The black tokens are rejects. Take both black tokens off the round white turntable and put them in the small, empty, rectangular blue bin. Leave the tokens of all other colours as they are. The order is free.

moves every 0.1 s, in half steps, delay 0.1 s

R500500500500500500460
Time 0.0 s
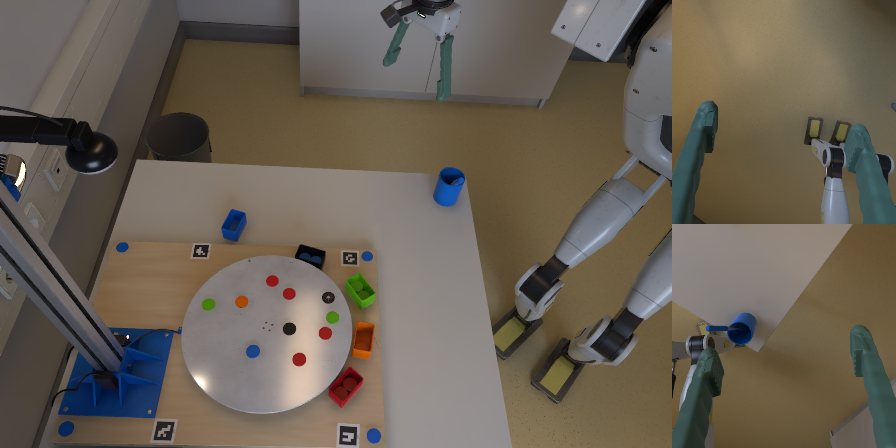C554 R550659456500600500431500573124e580564521 L671666261500600500431500572124e740566275

R494504484498492502460e498488486
R482510460498478504460e482482468
R472518436496468504500e464484450
R464526416494466504460
R460530408494468504460
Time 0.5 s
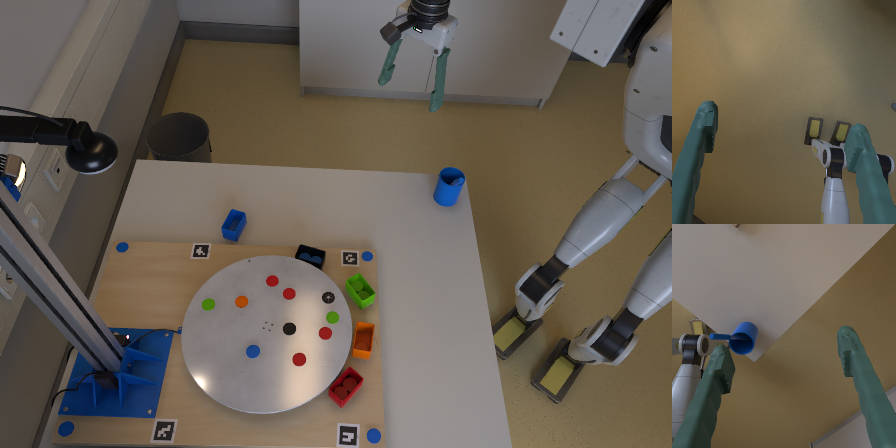C554 R545662446498600498420500560095e576561515 L671666261500600500431500572124e740566275

R458534404492468504460
R458536402492466504460
R458538402492466504461
R458542402490466504500
R458544404490466502500
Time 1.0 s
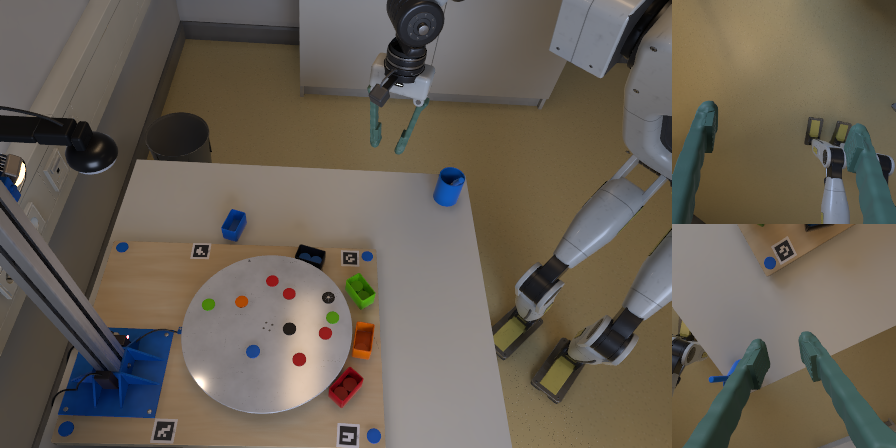C554 R534672420497600493405500532023e561559491 L671666261500600500431500572124e740566275

R458546406490466502500e454532426
R460548406490466502500e450550436
R460552408490466502500e450562440
R460554410490466502500e454566438
R460556410490466502500e460566436
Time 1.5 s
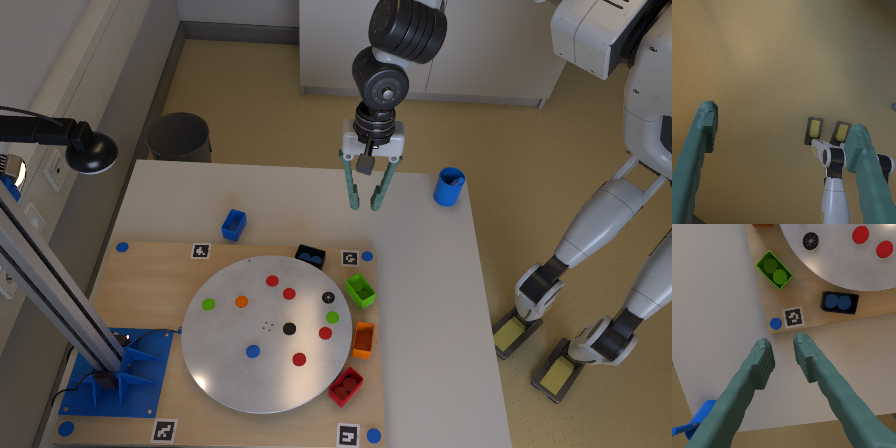C554 R524685395501599485400501500020e548569470 L671666261500600500431500572124e740566275

R462558412490466502500e464572434
R464562414492466500500e470574430
R464564416492466500500e476578428
R468560426492468500500e482580434
R476548446492472500500e490564450
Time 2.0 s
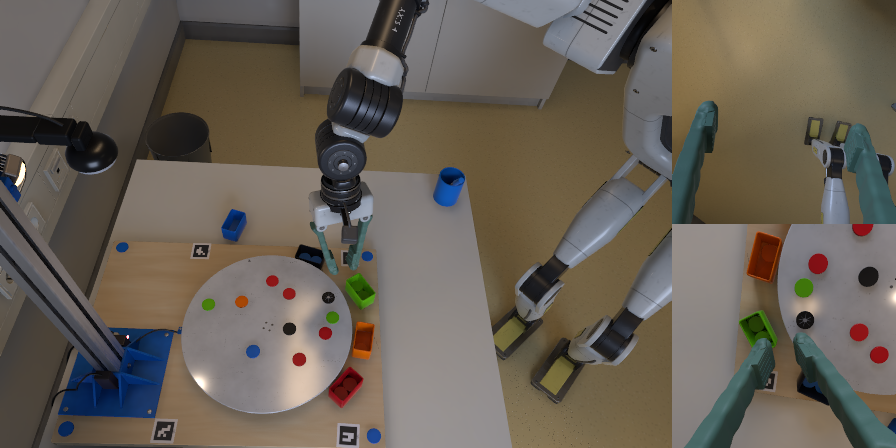C554 R514702372508598480405501468020e539589450 L671666261500600500431500572124e740566275

R484532468494480500500
R492518488
R498510496498498502500
hold
hold
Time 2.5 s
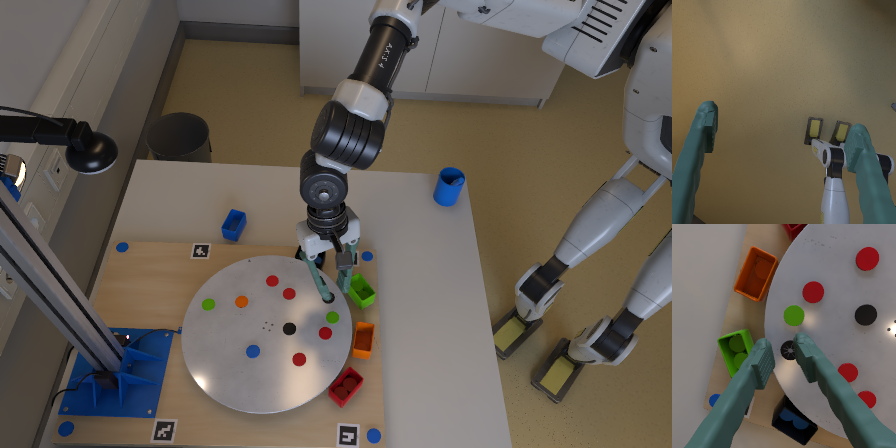C554 R512709366511597479410500457020e538598441 L671666261500600500431500572124e740566275

hold
hold
R500526502
R498552502
R498552502
R498534500
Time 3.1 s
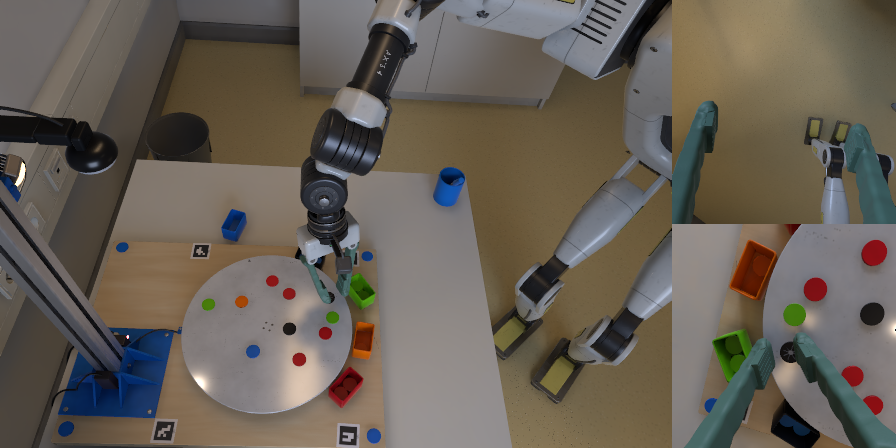C554 R511714366511597479410500457020e537601440 L671666261500600500431500572124e740566275

R496516498
R496508498
R492508496
R490508496
hold
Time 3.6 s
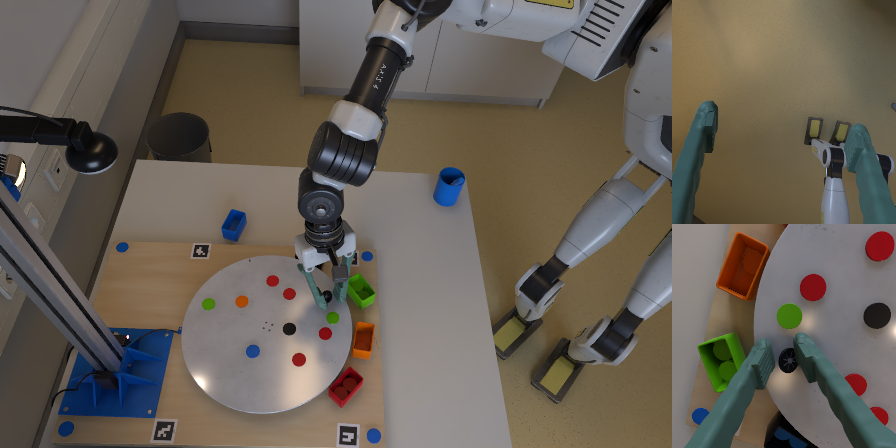C554 R510719366510597478410500457020e537605439 L671666261500600500431500572124e740566275

R496506500500500500480
hold
hold
R500504500
hold
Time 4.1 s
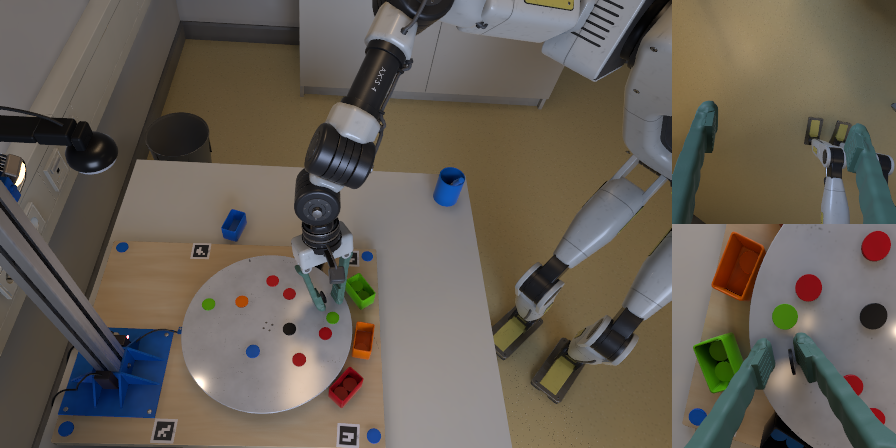C554 R509719365510597478410500457020e537605438 L671666261500600500431500572124e740566275

hold
hold
hold
hold
R500488500
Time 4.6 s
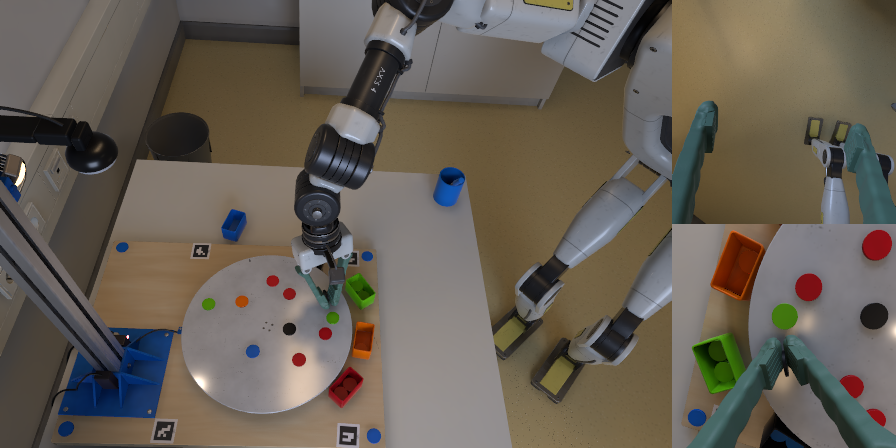C554 R509719365510597478410500457002e537605438 L671666261500600500431500572124e740566275

R500472500
R500450498
R500442498
R500460500
hold
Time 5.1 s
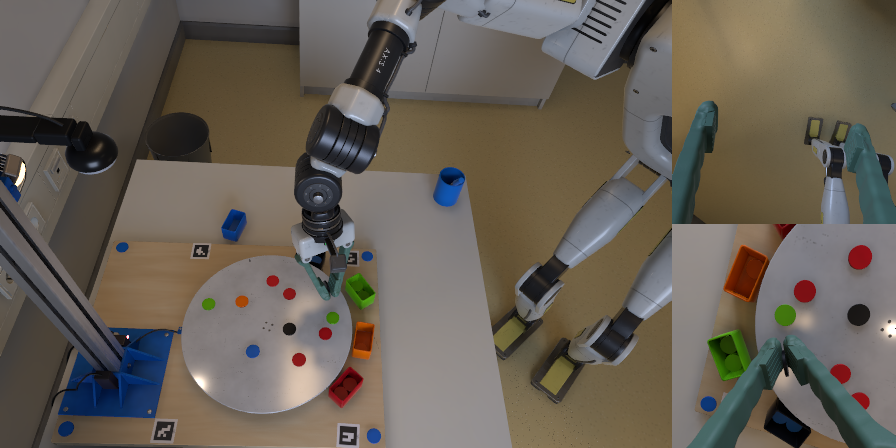C554 R509709365510597478410500457002e538599440 L671666261500600500431500572124e740566275

R500500500
hold
R496498502
R480496518500506500500
R460494536500514500500
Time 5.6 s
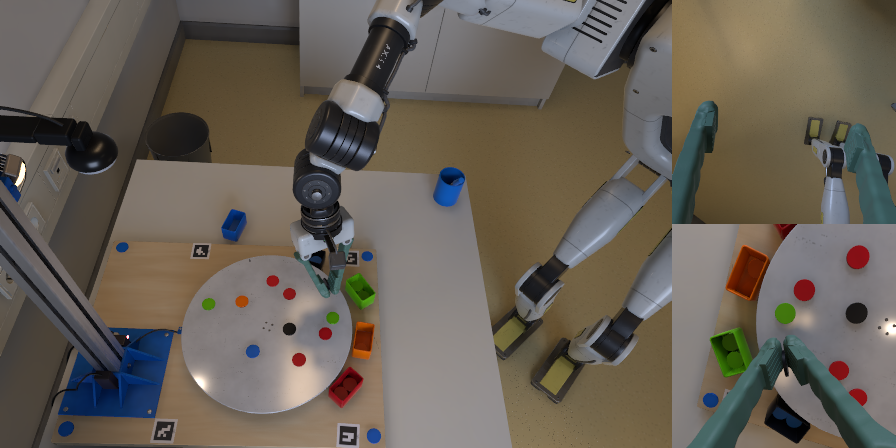C554 R509708366510597478409500458002e538598440 L671666261500600500431500572124e740566275

R438492556498518500500
R424492570500518500500
R418494574500516500500
R418496572500516502500
R420502574500516502500
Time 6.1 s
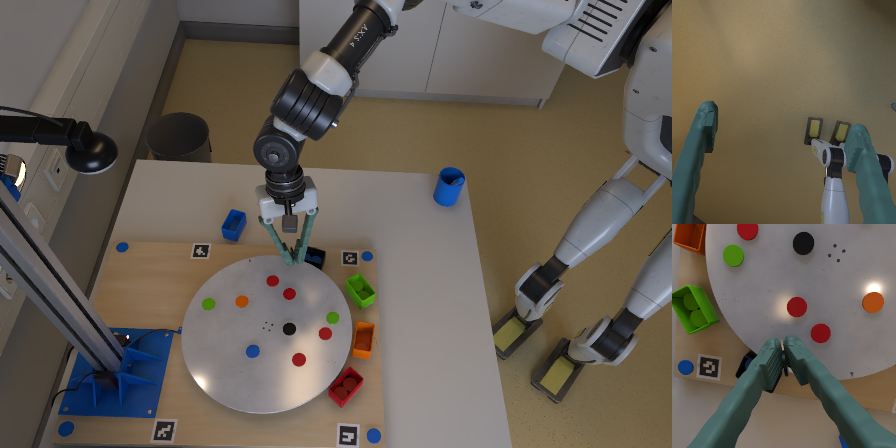C554 R490706383507597477404500472002e536599448 L671666261500600500431500572124e740566275

R420506574500516500500
R418510574500518500500
R418514572502516502500
R420522570502516502500
R426528566500516502500
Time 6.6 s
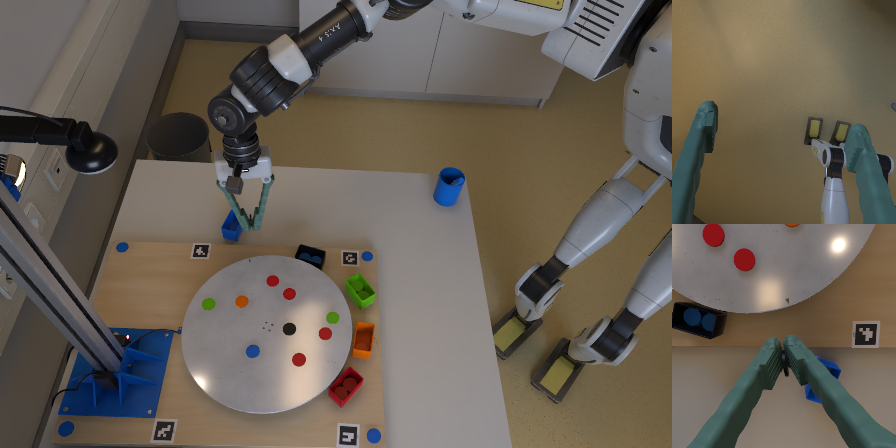C554 R468709403504597476401501487002e535606451 L671666261500600500431500572124e740566275

R442528554500516502500
R460522536500512502500
R480512516500506502500
R494504504
hold
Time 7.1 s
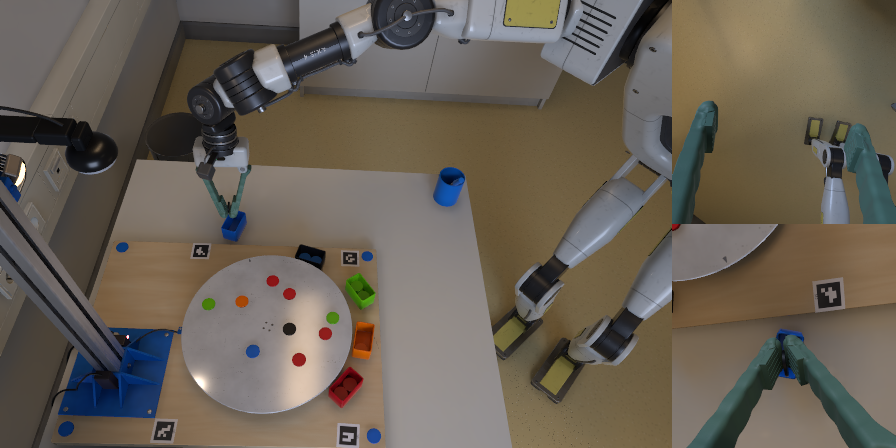C554 R457714413501597476400500497002e534619447 L671666261500600500431500572124e740566275

hold
R498528502e498516498
R498552502e502536498
R498550502500502500500e502534498
R498532500e500520500
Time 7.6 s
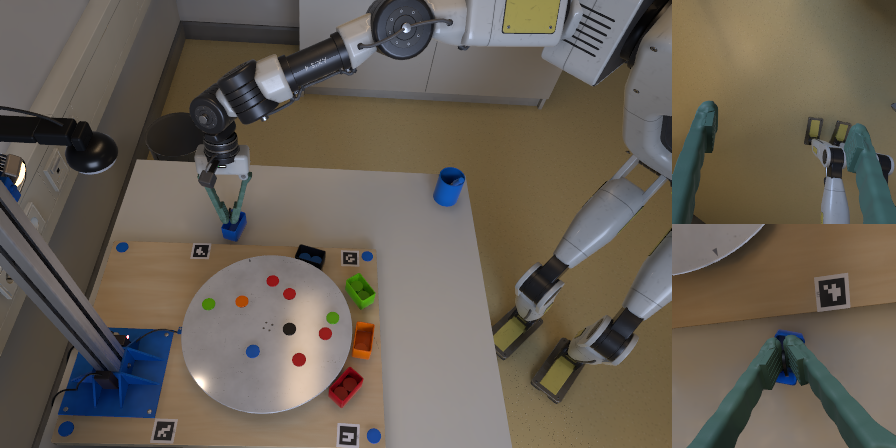C554 R457721413501597476400500497002e535623446 L671666261500600500431500572124e740566275

R500516500e500510502
R500508500500500500514e500502504
Re500498502
hold
hold
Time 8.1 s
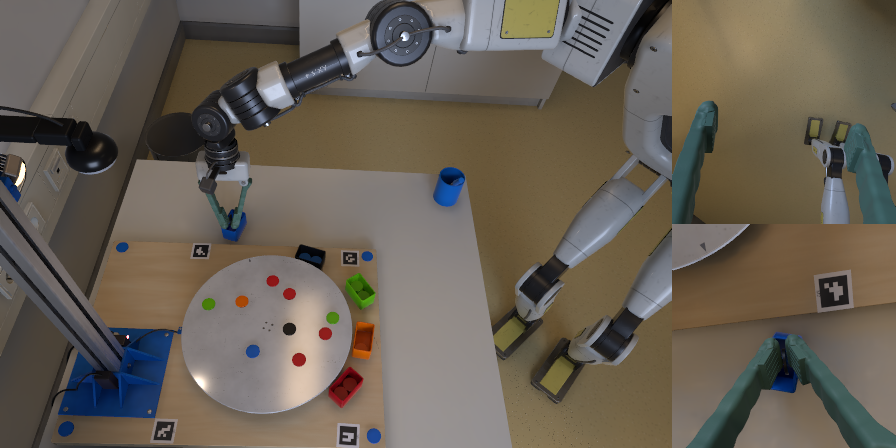C554 R457724413501597476400500498011e535626446 L671666261500600500431500572124e740566275

hold
hold
hold
hold
R500480500
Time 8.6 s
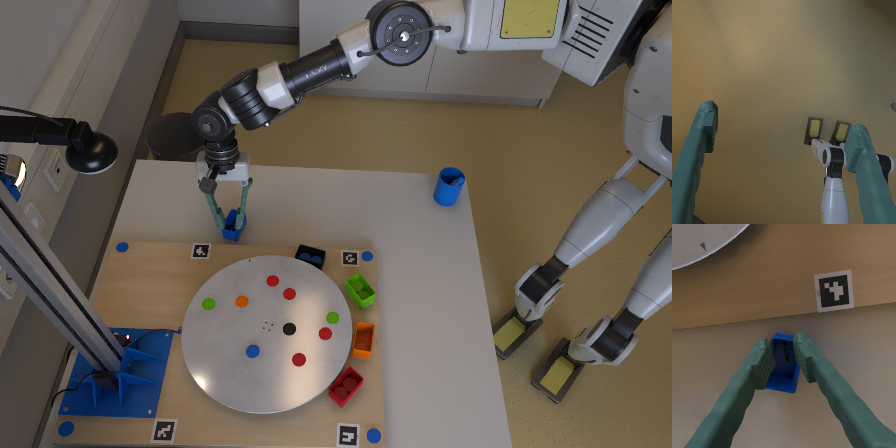C554 R457724413501597476400500498020e535626446 L671666261500600500431500572124e740566275

R504456496
R512436476496504500500
R526432452494510500500
R538440428492512500500
R546456414492512500500
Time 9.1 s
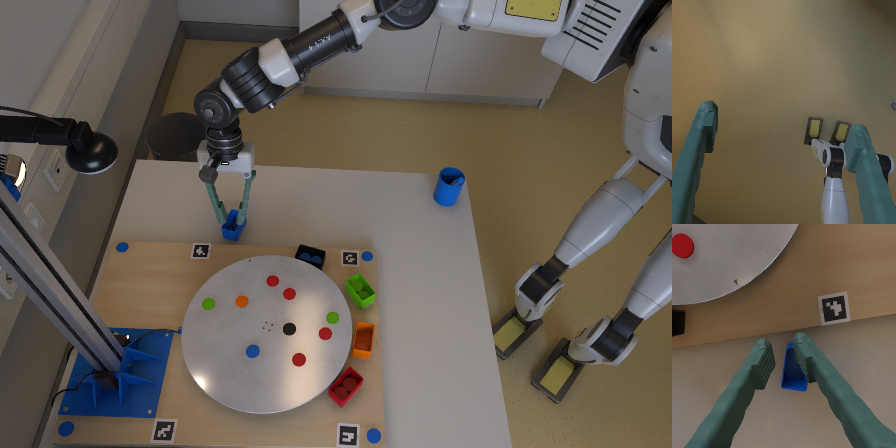C554 R460711406499596473400499503020e534612450 L671666261500600500431500572124e740566275

R548472406492512500500
R550480402492512500500
R553488400492512500500
R553494400492512500500
R551500400490512500500
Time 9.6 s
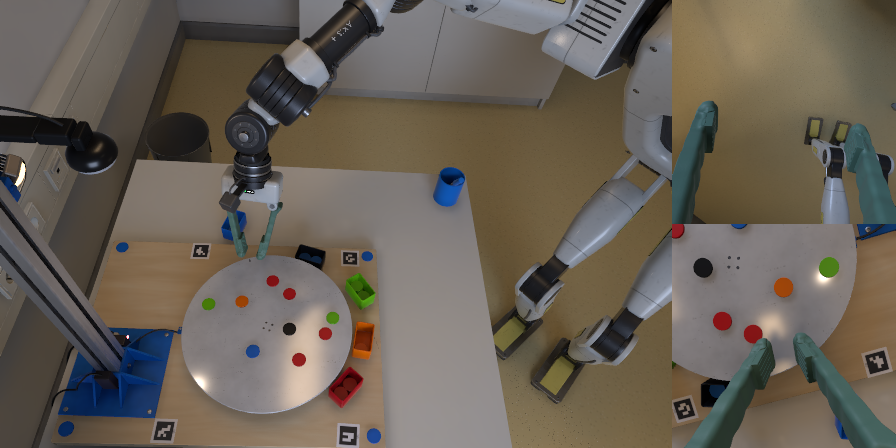C554 R474705380494594466401499515020e535602451 L671666261500600500431500572124e740566275

R550504402490512500500
R552508402490512500500
R550510406492512502500
R538508426492510502500
R526508448494508502500
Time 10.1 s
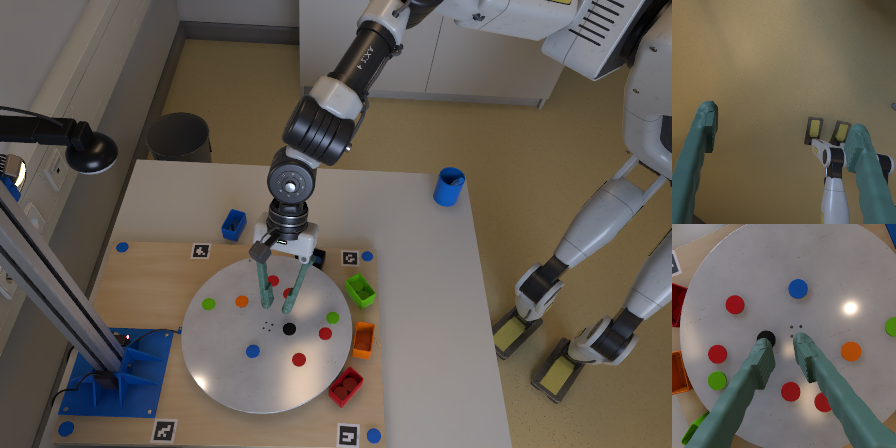C554 R487706354489591460403500526020e536603443 L671666261500600500431500573124e740566275

R512510476
R504510492498502500500
hold
R500504502
hold
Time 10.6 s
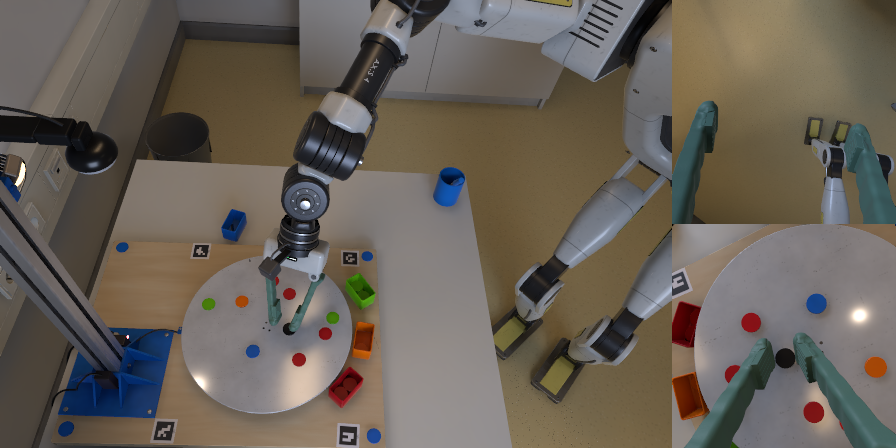C554 R490708349487590458404500529020e537605440 L671666261500600500431500572124e740566275

hold
R500528500
R500552500
R500552500
R498534500
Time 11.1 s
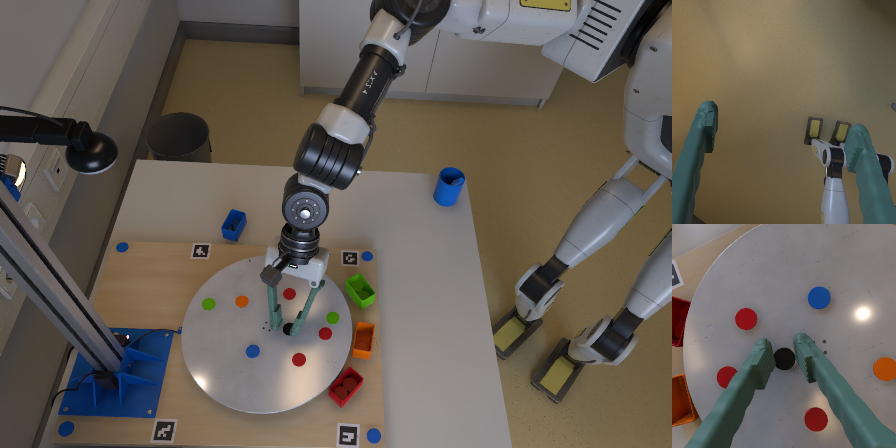C554 R490716349488590458404500529020e537609439 L671666261500600500431500572124e740566275

R504518498
R508510500
R510510498
R510512498
R506508500
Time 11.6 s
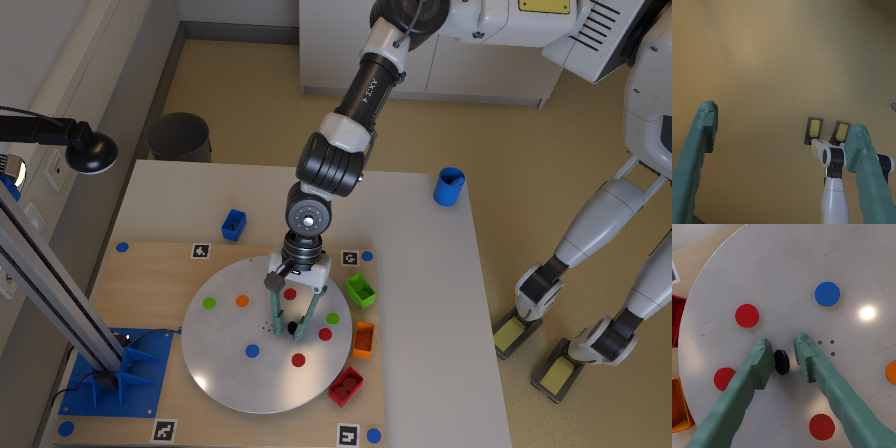C554 R491718349487590458404500529020e536612438 L671666261500600500431500572124e740566275

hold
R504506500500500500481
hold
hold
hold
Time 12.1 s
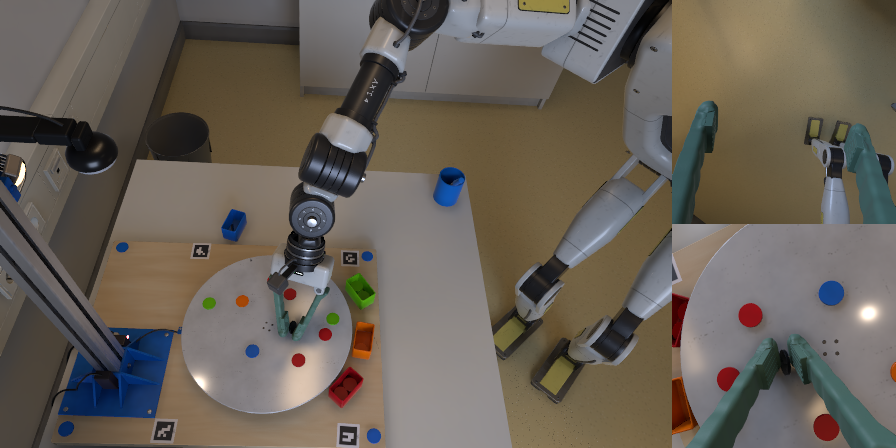C554 R492719348487590458404500529003e536612438 L671666261500600500431500572124e740566275

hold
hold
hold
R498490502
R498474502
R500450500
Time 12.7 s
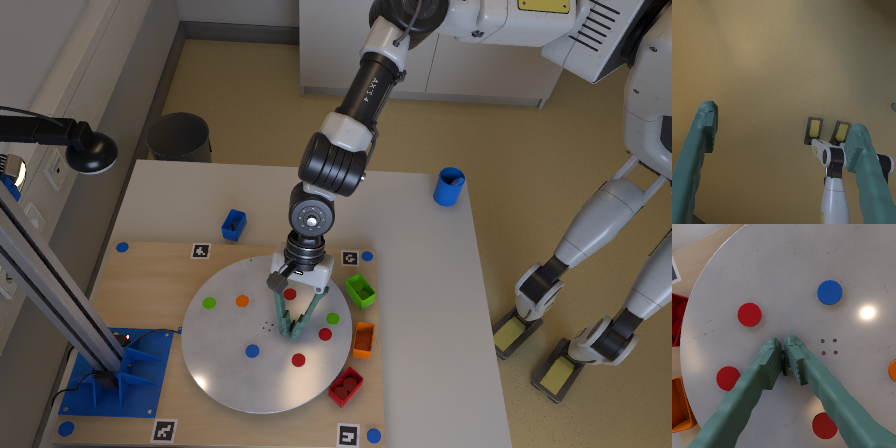C554 R492718349487590458404500529003e536611439 L671666261500600500431500572124e740566275

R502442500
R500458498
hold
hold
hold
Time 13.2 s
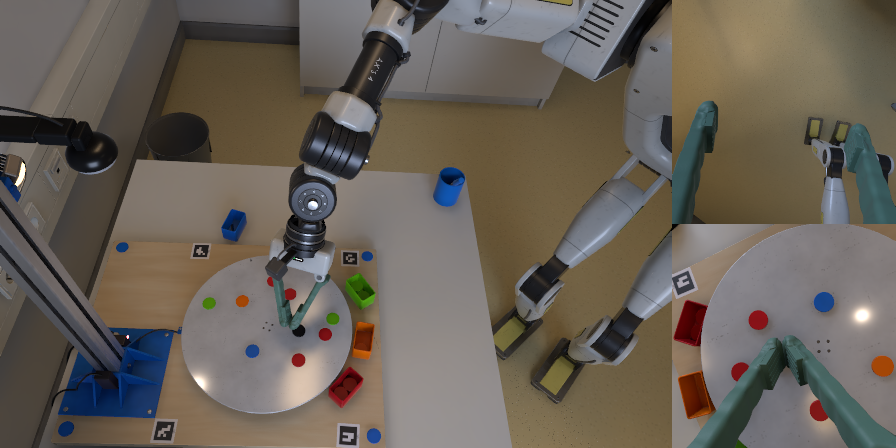C554 R492708349487590458404500529000e537605440 L671666261500600500431500572124e740566275

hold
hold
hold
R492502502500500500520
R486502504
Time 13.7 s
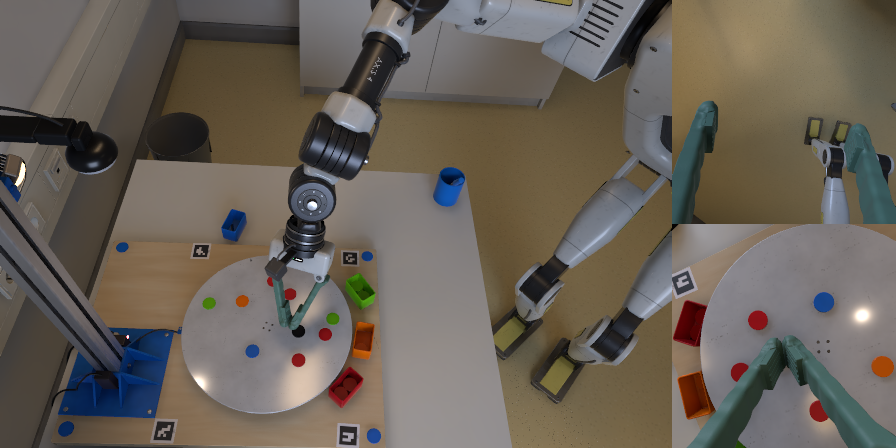C554 R492708349487590458404500529000e537605440 L671666261500600500431500572124e740566275

R488500504
R496500502
hold
hold
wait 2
R512514498
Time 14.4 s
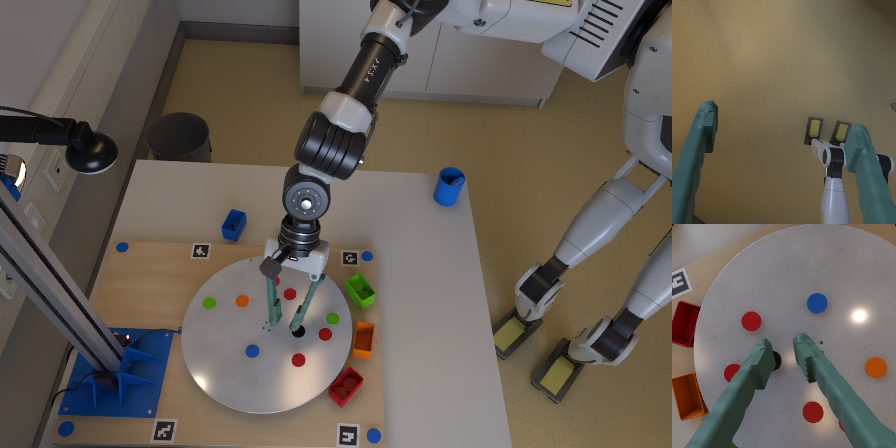C554 R490709349487590458404500529020e537605440 L671666261500600500431500572124e740566275

R522526494
R520532494
R512532496
R506532498
R502526500
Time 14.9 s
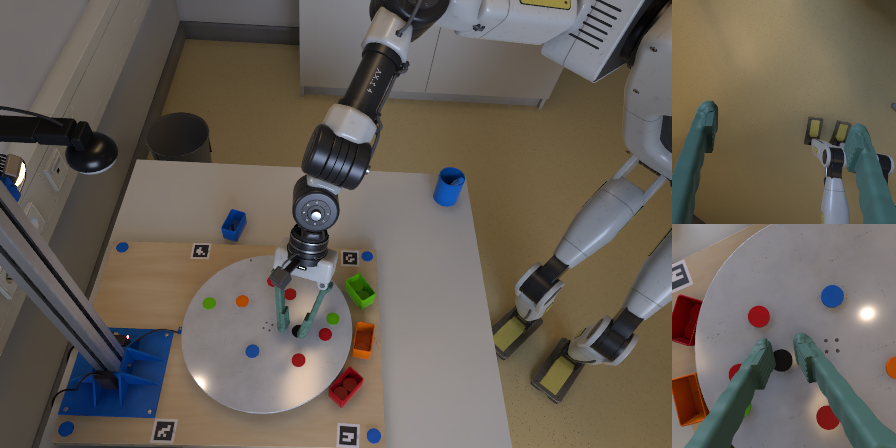C554 R494715348487590458404500529020e536609439 L671666261500600500431500572124e740566275

R504516498
R508510498
R512510498
R512512500
hold
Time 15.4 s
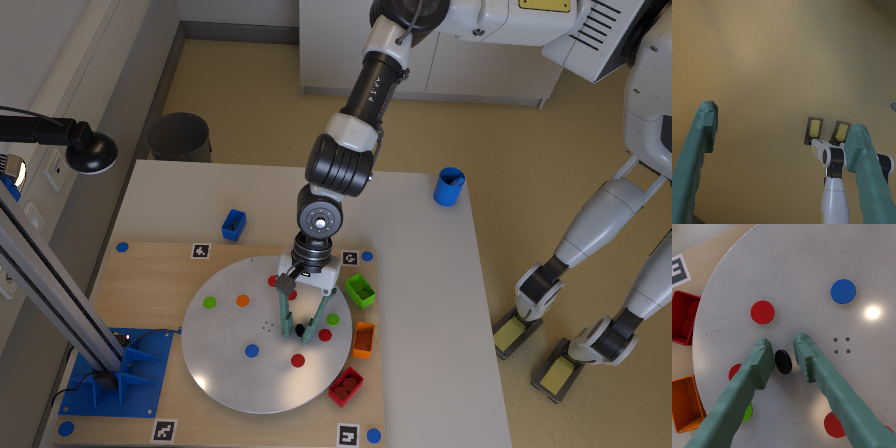C554 R495718348487590458404500529020e536611439 L671666261500600500431500572124e740566275

hold
R504506500502498498481
hold
R502506500500500500500
hold
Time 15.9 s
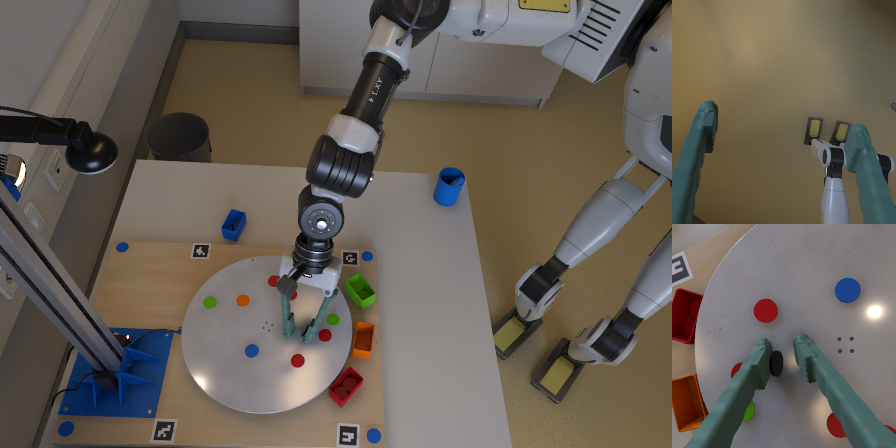C554 R496718347488590458404500528018e536611438 L671666261500600500431500572124e740566275

hold
hold
hold
hold
R498496500
R498482500
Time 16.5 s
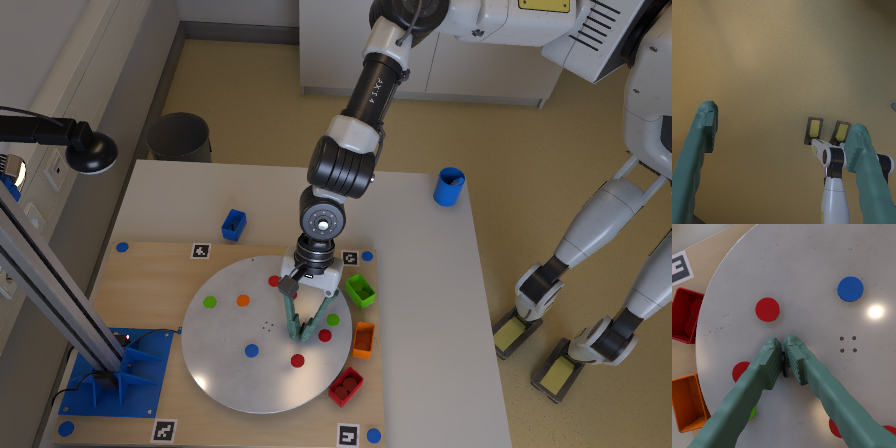C554 R496719347487590458404500529002e536611439 L671666261500600500431500572124e740566275

R500462500
R500442500
R500446500
R500474500
hold
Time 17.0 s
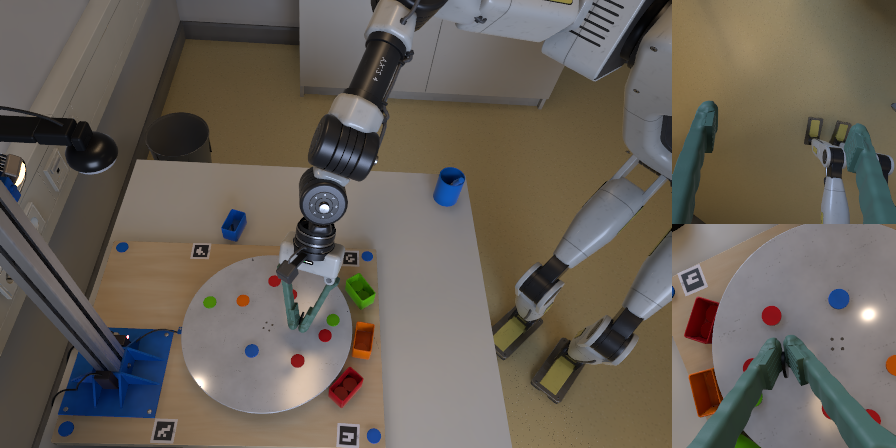C554 R496708348487590458404500529002e537604441 L671666261500600500431500572124e740566275

hold
hold
R488494524504500500500
R474492550506500498500
R460492572506500496500
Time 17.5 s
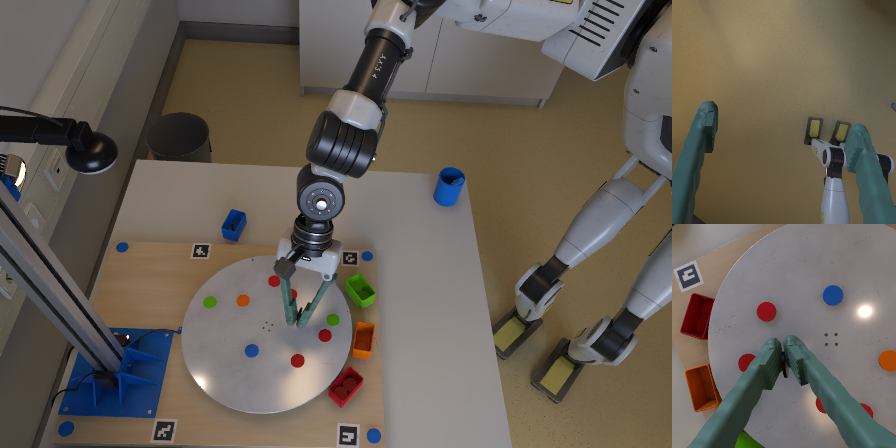C554 R494707351487591459404499529002e537604441 L671666261500600500431500572124e740566275

R452496586508500498500
R448494592508500498500
R450496594508500498500
R450498594508500498500
R448500592506500498500
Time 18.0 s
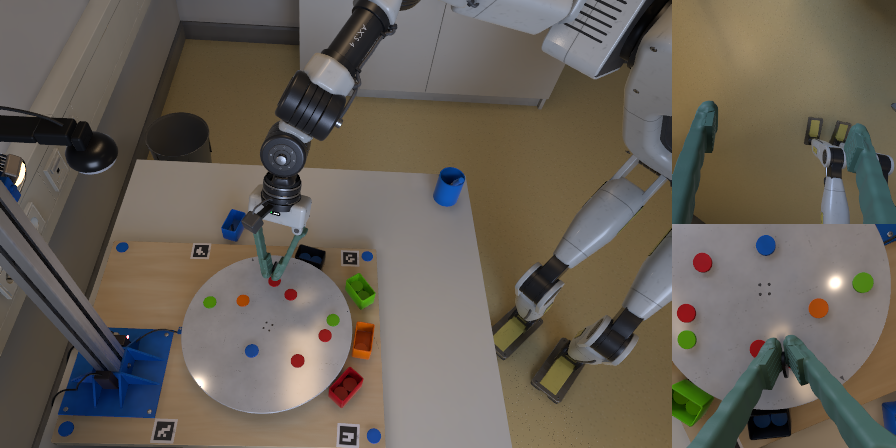C554 R481706374490593465404500529002e536601452 L671666261500600500431500572124e740566275

R448506592508500498500
R450508592508500498500
R450510592508500498500
R450514592508500498500
R450522590508500498500
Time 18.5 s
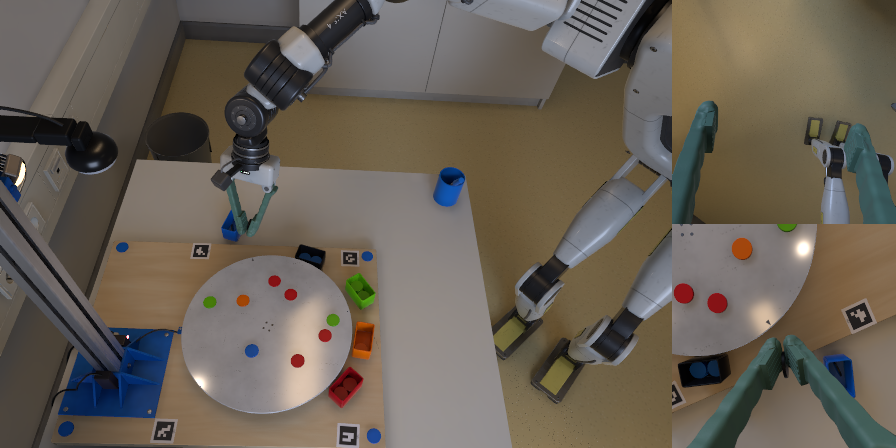C554 R468708400492595471404500528002e535602459 L671666261500600500431500572124e740566275

R452526586508500498500
R462524568506502500500
R474520544506502500500
R488512524
R496502506
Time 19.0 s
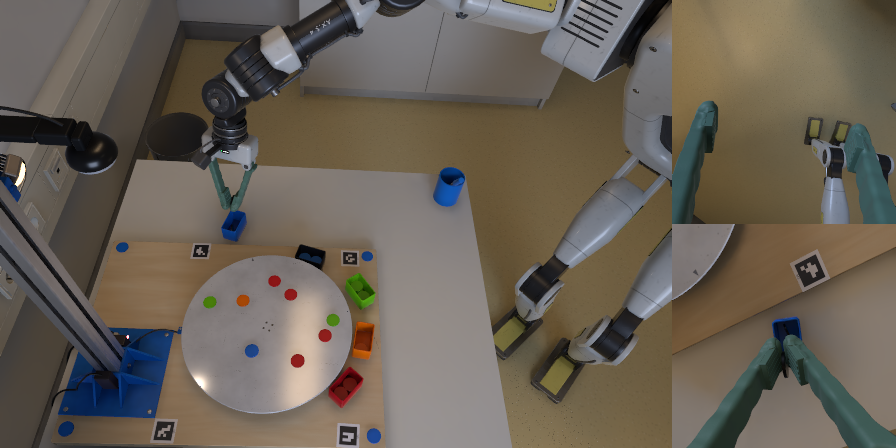C554 R458714418493597477404500529002e534610458 L671666261500600500431500572124e740566275

hold
hold
R502530500
R502556500
R500554498
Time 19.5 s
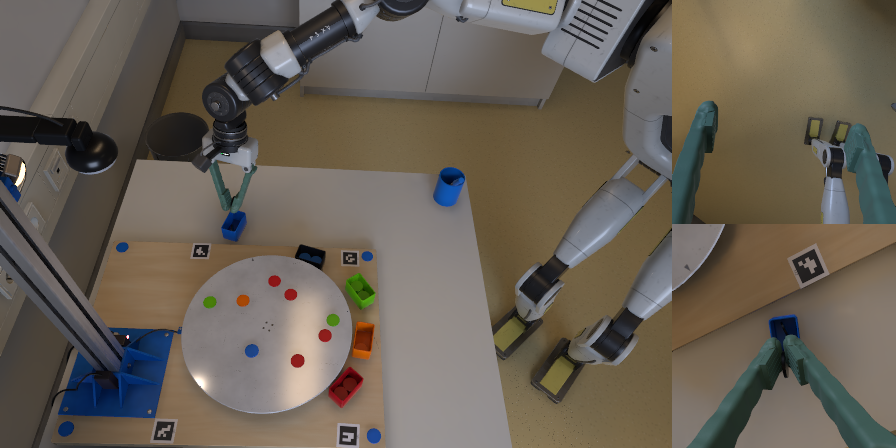C554 R458718418494597477404500529002e534611457 L671666261500600500431500572124e740566275

R498532498
R500516500
R500506502500500500514
R500502500
R500502500
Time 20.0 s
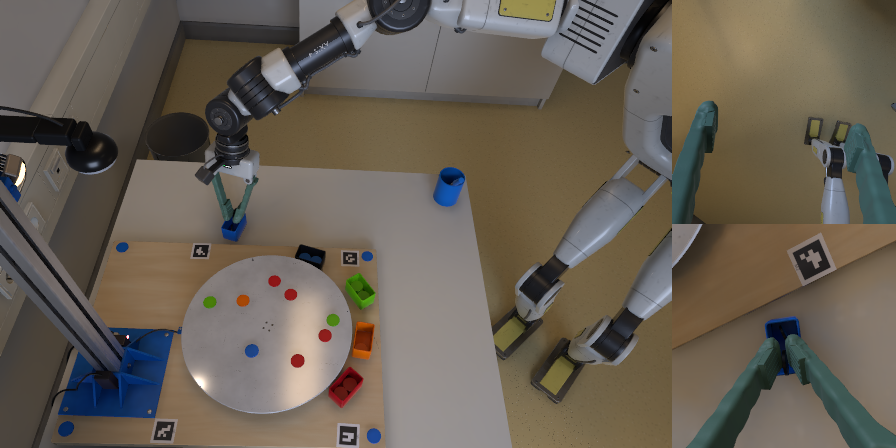C554 R458724418493597477404500529018e534618455 L671666261500600500431500572124e740566275

hold
hold
hold
R500496500
R500476500
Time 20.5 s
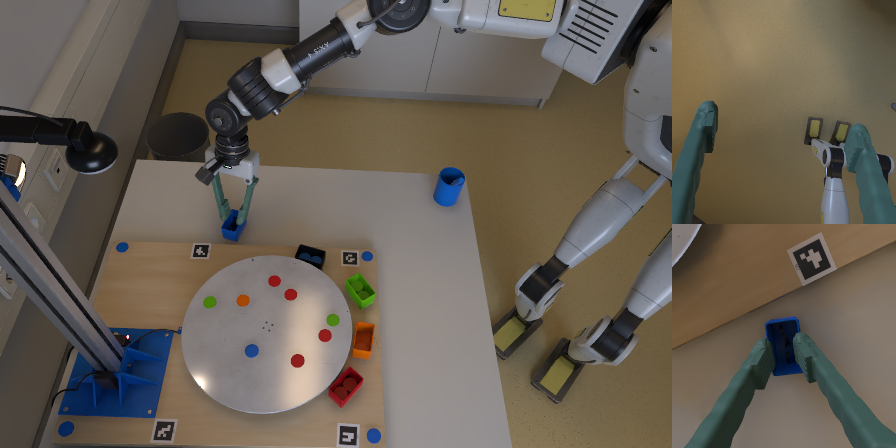C554 R458724418493597477404500529020e534618456 L671666261500600500431500572124e740566275

R500450500500500500540
R506426502
R512412502
R516412504
R518426506500500500500
